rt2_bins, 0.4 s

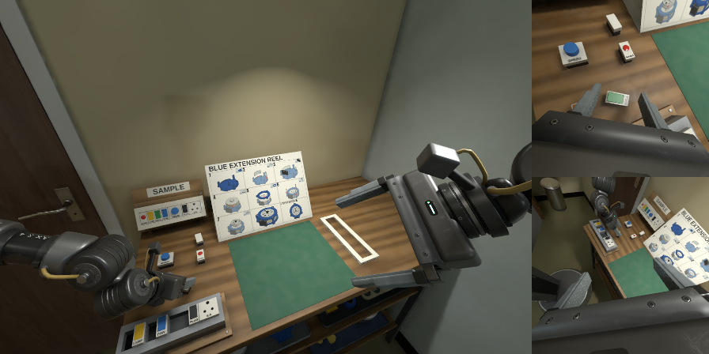R 378 -86 384, 21 73 -66, 91 10 40, 110. L 477 313 58, 66 -4 -75, -7 -100 0, 67. Base. Camera 140 12 612, 86 12 -49, 14 -99 0

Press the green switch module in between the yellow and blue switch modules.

0 128 128 128 128 128 128 0 129 128 117 128 129 129 101 128 128 128
